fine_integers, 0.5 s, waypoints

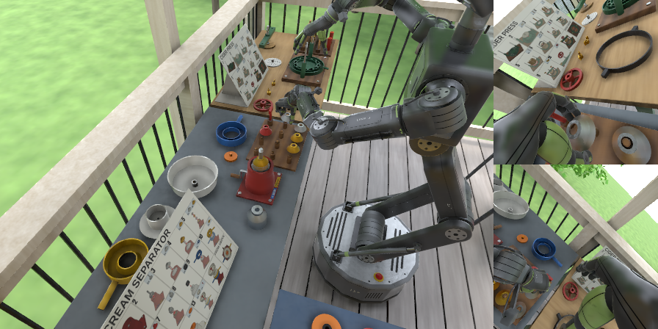R 478 -179 391, -1 1 -100, 96 26 -1, 96, tips 15 -12 123, 21 106 124, 4 106 125, -13 107 122, -28 104 102. L 535 -125 86, 1 -1 -100, -76 65 -1, 55, tips 15 -10 125, 24 -81 125, 6 -80 125, -10 -41 65, -22 -39 58. Base. Camera 248 1006 964, 28 -64 -72, -92 -39 -1
47818,-17869,39061,-19005,-24867,31,9600,1496,-1204,12306,2110,10564,12424,395,10633,12532,-1254,10669,12163,-2815,10436,10222,53501,-12503,8630,-13101,28547,-213,5538,1456,-1009,12462,2400,-8069,12515,624,-8026,12525,-954,-4050,6475,-2162,-3902,5846,0,0,0

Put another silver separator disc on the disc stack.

47794,-17789,39088,-19017,-24879,56,9600,1492,-1200,12307,2113,10562,12425,393,10631,12533,-1256,10666,12164,-2816,10434,10224,48589,-1730,15867,-14281,28055,-138,5326,1524,-1169,12466,2391,-7994,12511,628,-7985,12523,-983,-4000,6542,-2147,-3903,5835,0,0,0
